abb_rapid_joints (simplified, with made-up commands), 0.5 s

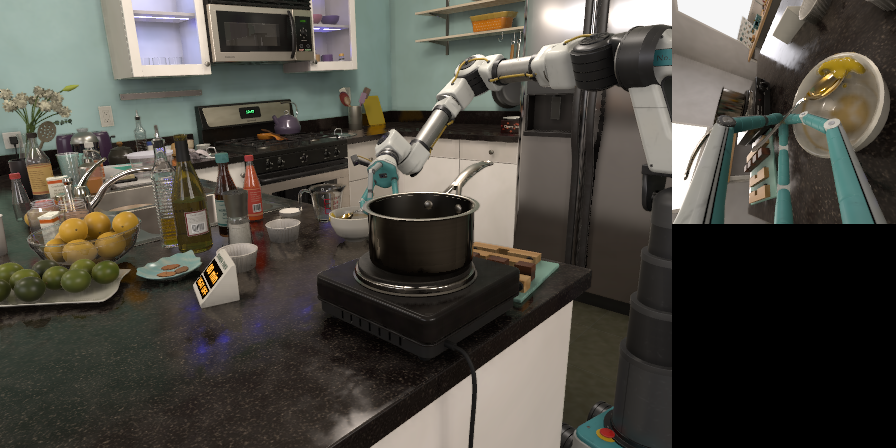R joints 68 93 -106 103 14 31 -122, 546 -396 84, 67 64 -37, -35 -17 -92, 0, tips 0 -8 198, 3 2 199, -4 2 199. Torso joints 407. Base. Camera 1134 529 371, -45 -85 -28, -87 48 -5
MoveAbsJ [67.8,93.0,-106.2,102.9,14.2,30.7,-122.2], v10, fine, tool0;
g_MoveTo 0.0;
Set_thumb [0.0,-8.1,197.6];
Set_index [3.0,2.4,198.8];
Set_middle [-4.4,1.8,198.7];
Set_torso [407.2];
Set_base [0.0,0.0,0.0];

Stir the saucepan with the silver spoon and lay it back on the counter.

MoveAbsJ [67.8,96.6,-106.6,107.7,17.0,30.5,-135.5], v50, fine, tool0;
g_MoveTo 17.8;
Set_thumb [0.0,5.9,191.8];
Set_index [-18.6,-10.1,187.8];
Set_middle [16.8,-9.1,188.6];
Set_base [0.0,0.2,0.0];
